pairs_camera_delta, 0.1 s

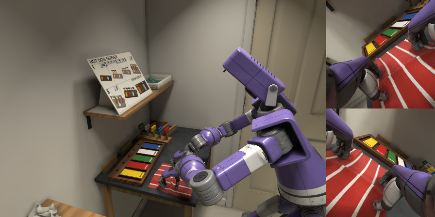R 99 366 1265, 1 94 35, -93 -12 35, 48, tips 15 15 124, 21 78 125, 4 78 125, -13 79 121. L 40 418 1124, 2 94 34, 93 11 -35, 48, tips 15 -16 125, 21 -79 125, 4 -78 125, -13 -79 121. Base. Camera 792, -2 -94 -34

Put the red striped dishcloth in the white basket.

R: position x=+1 y=+3 z=+2 rotation rx=+0.0 ry=+0.3 rz=-0.4 grip=-6 thumb thumb_x=+1 thumb_y=+4 thumb_z=+1 index index_x=+0 index_y=-4 index_z=+0 middle middle_x=+0 middle_y=-3 middle_z=+0 ring ring_x=+0 ring_y=-4 ring_z=+0 | L: position x=+0 y=+5 z=+1 rotation rx=-0.1 ry=+0.1 rz=-0.3 grip=-7 thumb thumb_x=+1 thumb_y=-5 thumb_z=+0 index index_x=+0 index_y=+4 index_z=+0 middle middle_x=+0 middle_y=+4 middle_z=+0 ring ring_x=+0 ring_y=+4 ring_z=+0 | base forward=+0 left=+0 turn_left=+0.0
